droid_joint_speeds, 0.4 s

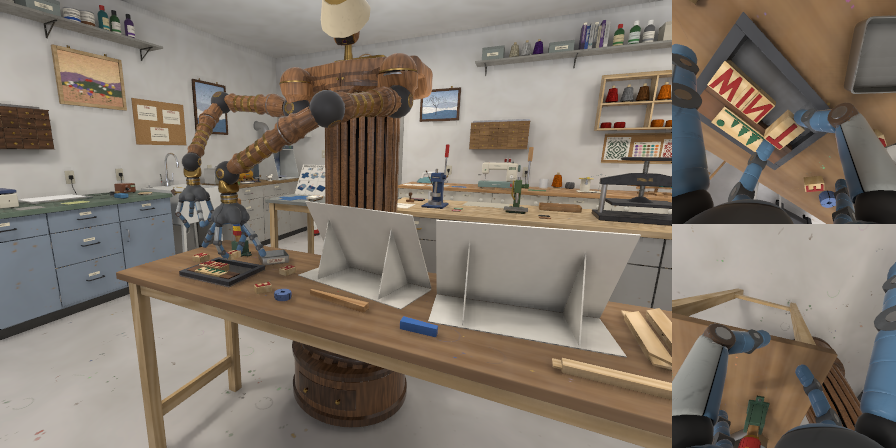R joints 91 100 -134 115 80 -46 -126, 392 -611 906, 0 1 -100, -86 51 0, 58, tips 0 -39 179, 147 0 157, 0 39 179, -146 0 157. L joints -5 84 -118 79 89 -61 87, 593 -194 881, 0 0 -100, -100 -3 0, 46, tips 0 33 179, 136 0 166, 0 -33 179, -136 0 165. Torso joints 454. Base. Camera 1493 707 1236, -87 -46 -20, -47 88 0

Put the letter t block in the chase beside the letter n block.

[0.00, 0.00, 0.00, 0.00, 0.00, 0.00, 0.00, 0.70, 0.000, 0.000, 0.000, 0.000, 0.000, 0.000, 0.000, 0.000, 0.000, 0.000, 0.000, 0.000, -0.04, -0.03, 0.01, -0.05, 0.00, 0.00, 0.00, 0.84, 0.000, 0.000, 0.000, 0.000, 0.000, 0.000, 0.000, 0.000, 0.000, 0.000, 0.000, 0.000, 0.002, 0.000, 0.000, 0.000]
